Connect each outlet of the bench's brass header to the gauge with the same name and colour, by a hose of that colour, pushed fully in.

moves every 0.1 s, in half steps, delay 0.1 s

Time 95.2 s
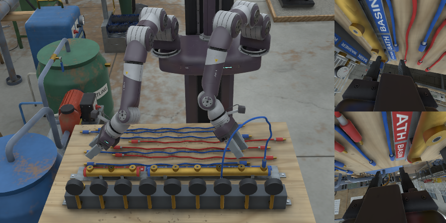C534 R416757563430571505493500400050e470662602 L558757551552578465540514590050e548654605

R500520496500498502500 L504522506
R500534492 L506538508
R497540490498498500500 L509546510498498500500
R500532494 L507538512
R500518502 L503524512
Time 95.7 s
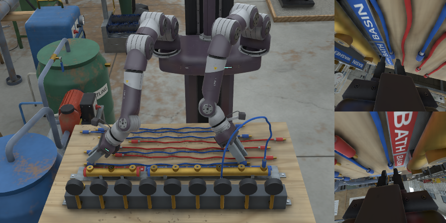C534 R415765561429570505494500400019e470670601 L559766552553577465539514591028e547660603

R502506508 L503512516
R503502510 L503504520
R503502510 L503504518
R500504508 L503504512
R500504504 L502506508
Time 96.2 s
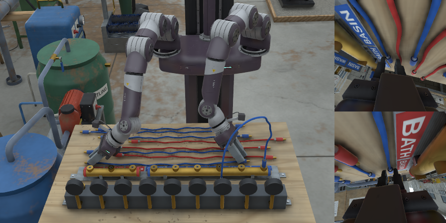C534 R416768563429570504494500400019e470672601 L559768556553577465540514591028e546662604

R502504502 L502508506
R502502500
hold
hold
R502496502500500500481 L502508504500500502472
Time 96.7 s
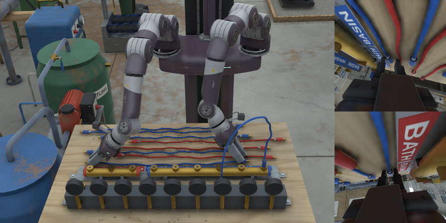C534 R416769563429570504494500400019e469673600 L559768556553577465540514591028e545662604

hold
R502498502
hold
R502496500 L504500502
R502486502 L502490502
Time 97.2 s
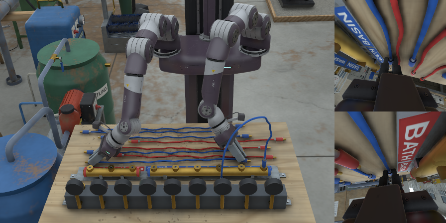C534 R416769563429571504494500400013e469673600 L559769556553577464540515591013e545662604

R504470502498500498500 L500476502500498502500
R508452504496504494500 L496452504496494506500
R512440503493508490500 L494440504494490508500
R512448503491508488500 L494448502494490508500
R508466502493506490500 L494466500494492508500
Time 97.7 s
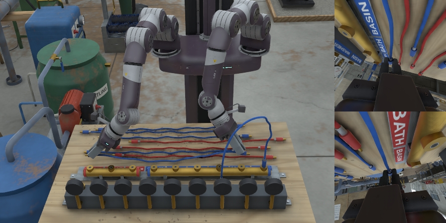C534 R417759563433574503491496401013e470663602 L557759557550579465535519592013e547654606

R506484500498504494500 L498482500496494506500
hold
R502498502
hold
hold
hold
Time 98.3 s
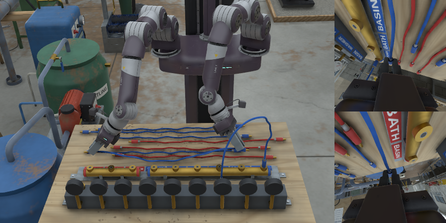C534 R418756563436577503488494401013e469659604 L557756557549580465531521593013e548650607

hold
R508492502498502496500 L504494500498496502500
R514486501495504490500 L508486500498492506500
R522476501495506482500 L514476499497486512500
R530470500495508476500 L520470499495480518500
R536466502494510472500 L522464497495474520500
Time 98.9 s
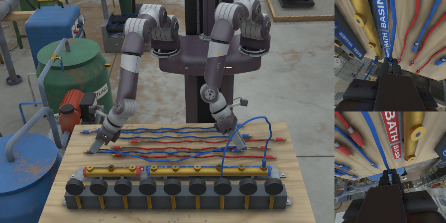C534 R421753562442581503485492401013e469655605 L558753556547582467524524594013e550647608

R540462502492512470500 L524460495493472520500
R540458500492512468500 L524460495493472522500
R542458500492512466500 L522460495493470522500
R544462499490512467500 L522460493491470523500
R544464499490512469500 L520464495489472521500
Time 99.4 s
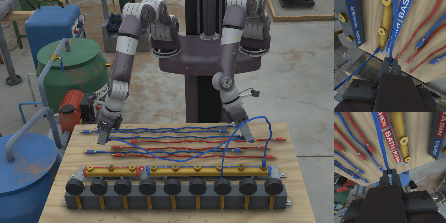C534 R431744562466594501472491404013e469643610 L564743554537589473493532595013e560637609

R544464499490512471500 L518466493485472521500
R546466497490512471500 L516466493485472521500
R546466497490512473500 L516468493485474519500
R546468497490512473500 L514468493483474519500
R548468497490512473500 L510470493483472519500
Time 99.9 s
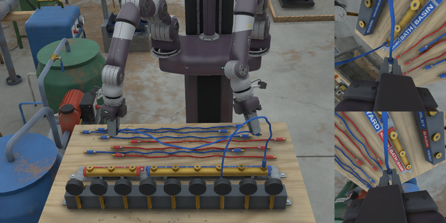C534 R443735560492599494459491409013e468635616 L568734551527592470462538584013e568629614

R550468497488510473500 L506470494483472519500
R556470497488510473500 L492470492481474521500
R562472496489510475500 L476474493481476521500
R570476496489510477500 L462478496479478519500
R574476494489510477500 L454478495477478519500
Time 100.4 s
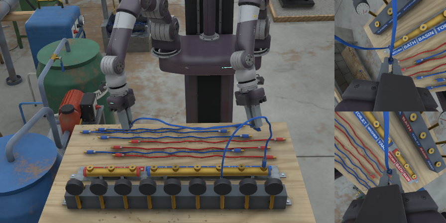C534 R457727559514597483448493415013e470629621 L566726549518590461434540564013e571625619

R576476494489510477500 L450476495477478521500
R576480494489508479500 L450478493477478521500
R572490492489508479500 L455488483477478521500
R565504488489508479500 L466498468477478521500
R557524481489508479500 L481514447477480521500
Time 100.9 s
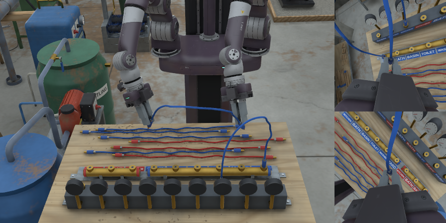C534 R477722556530591470439495421013e475626624 L553721546511583446416537539013e567625624

R549542475489508481500 L494528430477480521500
R540556472489508481500 L503538416475480521500
R538564470487508481500 L509542409473482520500
R536566470487508481500 L511544409475482519500
R532566472489508483500 L513544411475482519500
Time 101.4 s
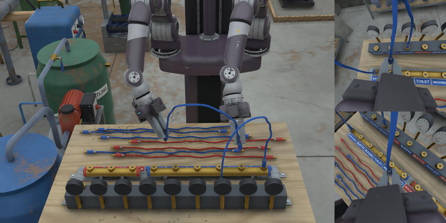C534 R489735548543580459433499426013e476636617 L550730526508572431404525515013e566643616

R527560476491506486500 L512542427479486517500
R519552483491504490500e501536484 L509538447485490513500e502574472
R514536491494504494500e499526484 L508528469490494509500e501550480
R508522498498502496500e499528488 L505516486494496504500e502522492
R504510502 L504508496
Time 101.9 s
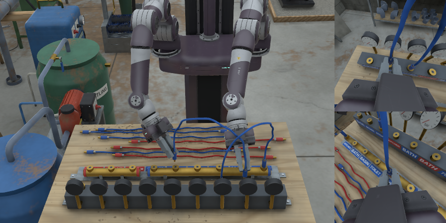C534 R496750542549572450429501430013e476650609 L552741508507562422401512500013e566664608

hold
R500500502
hold
hold
hold
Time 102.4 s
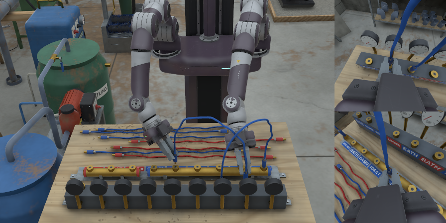C534 R496752542550571450429501430013e476653608 L552743508508562422401511499013e566666607

hold
hold
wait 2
R500502498496500498500 L502506504496502498500
R500504494494498498500 L502514506492504496500
R500506496 L500514506494502498500
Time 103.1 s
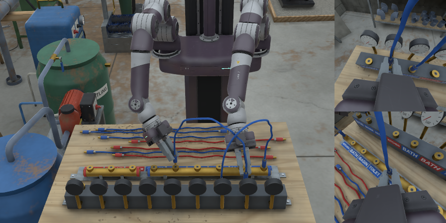C534 R496752541550570449429500430013e475653608 L553744508507560420401512500013e566667607

R500508500 L500510504
R500510502 L502510504
R502510504 L502510502
R502508504 L502508502
R500508502500500500500 L502508502
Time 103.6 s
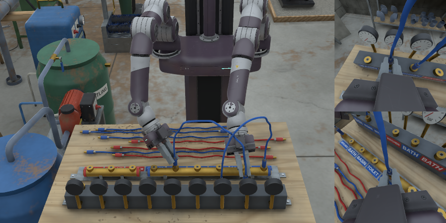C534 R496755541551569449429500429013e475656607 L552747508507559419401513500013e566672609

hold
hold
hold
hold
L502512504
L502516504504500500500
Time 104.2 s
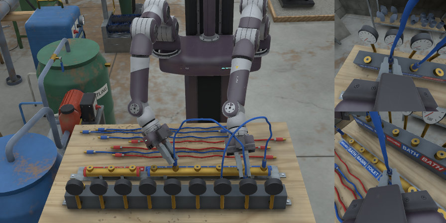C534 R496755541552569449429500429013e474657607 L552747508507558419401513500013e566673609

L502520504506500500500
L502522504
L502512504
L502504504502500500500
L502502504
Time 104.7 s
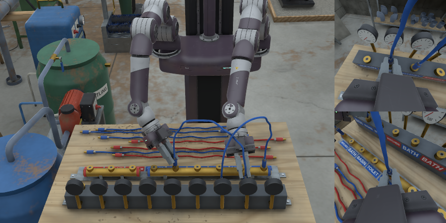C534 R496755541551569449429500429013e474657607 L552748508507558419401513500013e566674608

hold
hold
R502502502 L502500504
R502498502 L502500504500500500510
L502498504500500500508
hold
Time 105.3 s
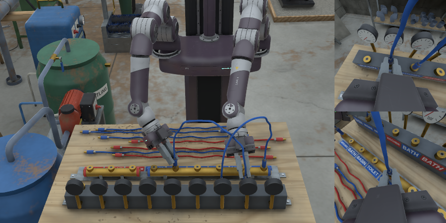C534 R496755541551569449429500429013e475657607 L552748508507558419401513500015e566674609

hold
L500498502
L500500500504496504500
L502500500509494510500
L502500500511492513500
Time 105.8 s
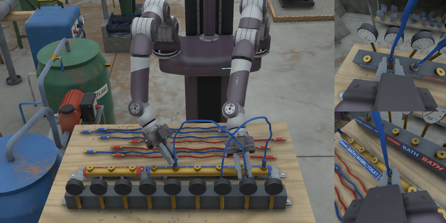C534 R496755541551569449429500429013e475657607 L552748508507560420401512499021e566673608

L500502500513490513500
L500500500513490511500
L502500502509492512500
L502498502504496508500
hold
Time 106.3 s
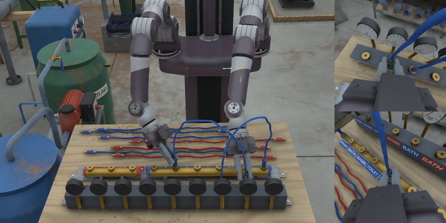C534 R496755541551569449429500429013e475657607 L552749507506569428400500491021e565667602

hold
L502498502500500500479
hold
hold
hold
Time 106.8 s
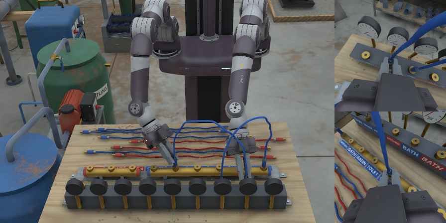C534 R496755541551569449429500429013e475657607 L552749507506569428400500491013e565666602

R500500502 L500500502
R500510502 L500508504502500500500
R500520504502500502500 L502516504504500500500
R500528504506502504500 L502524506506498500500
R502532504506506506500 L502532506506494500500
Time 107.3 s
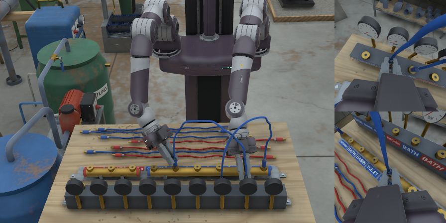C534 R496756541551569449429500429013e474658607 L552749507506569428400500491011e565667602

R502534504506518506500 L502540506508482502500
R502534504508530504500 L502544506510472501500
R502534504510534503500 L500544506510466501500
R502534506510528503500 L500544506512470503500
R500532504510504501500 L502544506512496503500
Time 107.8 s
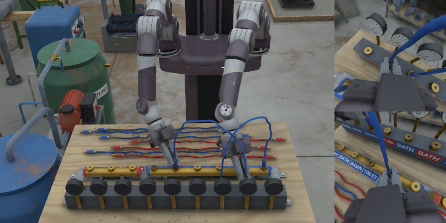C534 R496757541538569438415498447013e479658609 L552750507523568431405500469012e560670600

R500530504510478501500 L504542506510522503500
R500530504508468504500 L504540506510532501500
R500528504506472506500 L504538506510530499500
R500522504506494504500 L502530506508508500500
R500516504506514502500 L502520506506486500500
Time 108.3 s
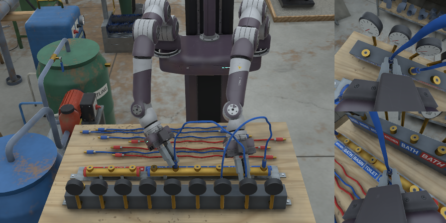C534 R496758541548569446426499433013e476659607 L552751507509569428401499486011e564669601

R500502504504512500500 L500506504502488500500
R500490502500500498500 L500494502498500500500
R500488502 L500490502
L502490502498502500500
hold
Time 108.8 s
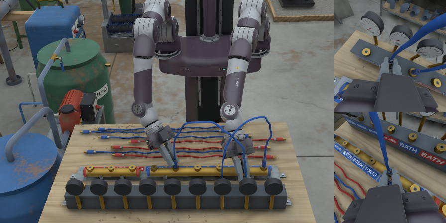C534 R496758541546570445422501437013e477658608 L552751507514569429402500481012e563668602

hold
R500498502498500500500 L500504504500500500500
R500506504500500502500 L502518504504502500500
R500508504 L502526506506514502500
L502532506508528502500
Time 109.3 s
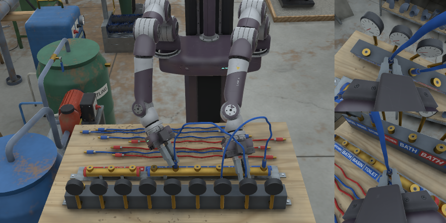C534 R496758541545570444422500437013e477658608 L552751507512569429401500483013e563669601

L502534508508534500500
L504534508506530498500
L502532508506504498500
L502532508508480500500
L500530508508468502500
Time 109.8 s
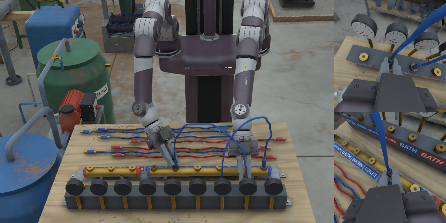C534 R496758541545569444422500437013e477659608 L552751507501569428400500499013e568669602

L500530508506470502500
L502526506506494502500
L502518506504518500500
R500504502502500500500 L502506506502516500500
R500498502500500500500 L502496504498502500500
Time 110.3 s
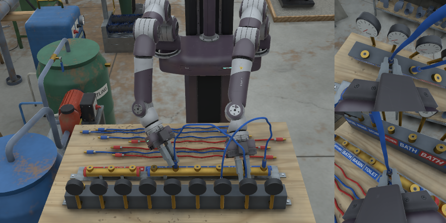C534 R496758541546569444422500437013e477658608 L552751507506569428400500492013e565669601

L500492504
hold
hold
hold
R500498502498500500518 L500492504498498500518
hold
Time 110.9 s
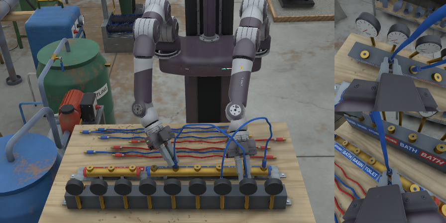C534 R496758541546570445423500437014e477658608 L552751507506569428400500492013e566669603

hold
hold
hold
hold
hold
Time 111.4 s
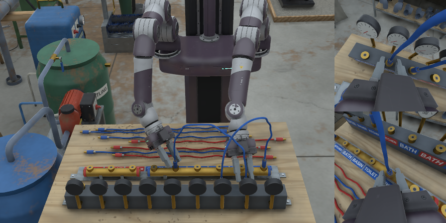C534 R496758541546569444423500437031e477658608 L552750507506568427400500491031e565668603

hold
R500500502
R496496508 L501498510
R491490515 L501494520502502500500e498486506
R481484525502498504500 L498490532504504496500
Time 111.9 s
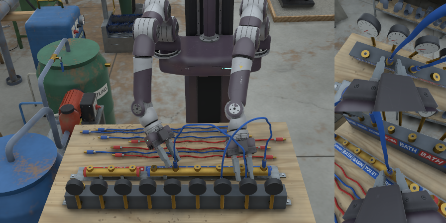C534 R495758542546569444423500437031e476658609 L552750508506569428400500491031e565668603

R476478531506496508500 L497490544508508494500
R474476534511494513500 L495492554513514489500
R474476532511492519500 L494492560517518485500
R480480527513490521500 L494496564521520483500
R485482523515490521500 L494498566523522481500
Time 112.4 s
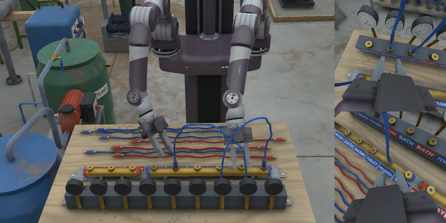C534 R488752550540578452426497432031e474648612 L551748522505575434401510504031e565658608

R487486519517490523500 L496498566525522481500
R487488519517488523500 L496498566525524481500
R487486519515488523500 L496500566525524481500
R485488519515490523519 L496500566523522481519
R479490521515490525500 L498500564523522483500
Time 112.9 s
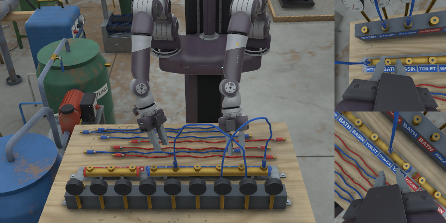C534 R484749555527591469435493424031e477639612 L550747539508586450407525529031e563644609

R475496525515488525500 L501502560525524483500
R468500530513488523500 L507506554523526481500
R460504536513488523500 L509508548523526481500
R454504541513488525500 L511508543523524481500
R452506539513488525500 L513508543521524481500
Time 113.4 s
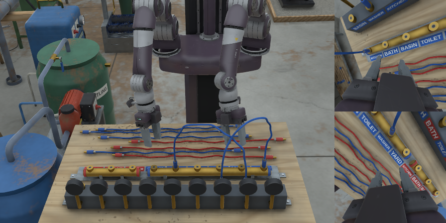C534 R475749563509598484446491416050e479635612 L551748553514593466422532555050e560637610

R452508541513486525500 L514508541521526483500
R452508541513486525500 L514508541521526483500
R452506541513488525500 L514508539521524481500
R452504541511488525500 L514508539521524481500
R452504539511488525500 L514506539521524481500
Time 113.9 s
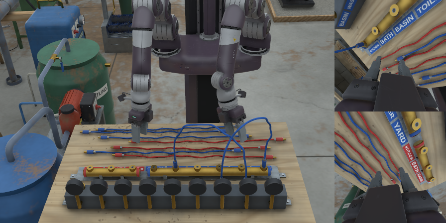C534 R462751574488599496459491409050e478635613 L555751564525595480444531577050e558637609

R450506541511488525500 L514506539521526481500
R450508541512488527500 L514508539519526481500
R450508541512488527500 L516510539517526481500
R448508541510488527500 L516510539517526481500
R448508541510488527500 L516510541517526481500
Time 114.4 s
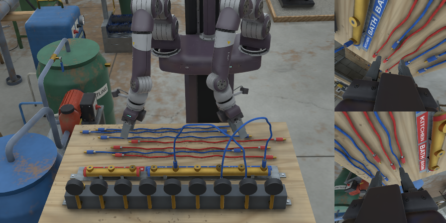C534 R449753585465594504472493404050e477636613 L559753574538592489471524593050e554638610

R448506541510486527500 L516510541517526481500
R448508541508486528500 L514508537517526481500
R448508541508488528500 L514508537517526479500
R450508541510488527500 L514510539517526479500
R454506539508488526500 L516510535515524481500
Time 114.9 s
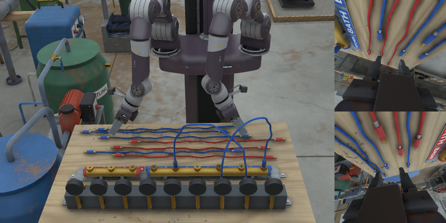C534 R434756596443582506485496401050e474642614 L563756584553585491499511599050e548642611

R458504535505490524500e488526493 L514508531513520485500e488510503
R469502526505494518500 L509504523509514489500
R483500515505496512500 L507502516508510492500
R493500510502496508500 L504502508
R496498506 L502500504
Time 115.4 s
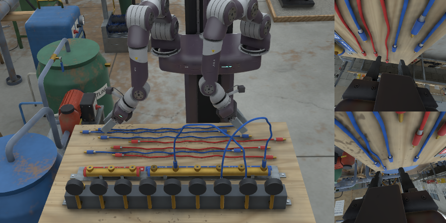C534 R426757602431572505493500400050e471648613 L566758591561579491515500599050e543645613

L502498504500500500500
hold
hold
hold
R502508500500500500476 L502508502500500500471
R500518498 L504520504
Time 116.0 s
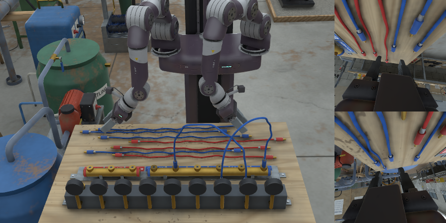C534 R425757603430571505494500400050e471648613 L566757591561579491516500599050e543646613

R496532494 L504534508
R494540492 L507542510498500500500
R496538492 L506538508
R500528496 L504530506
R502516500498498502500 L502520504
